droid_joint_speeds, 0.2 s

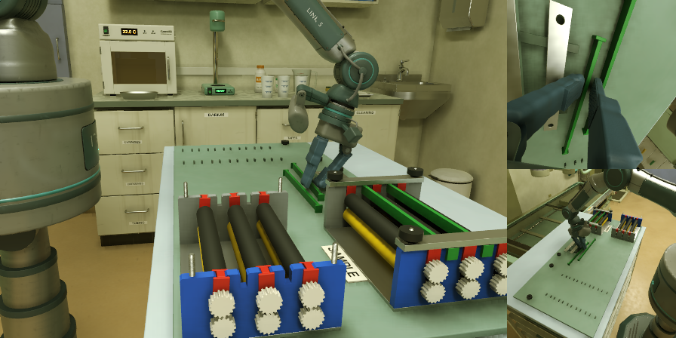R joints 13 70 66 -3 63 -95, 617 -144 30, -34 4 -94, -94 10 34, 13. Torso joints 283. Base. Camera 296 -905 296, 24 93 -28, 97 -25 1

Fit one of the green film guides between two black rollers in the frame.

[0.00, 0.07, -0.06, 0.00, -0.01, 0.00, 0.86, 0.000, 0.000, 0.000, 0.00]
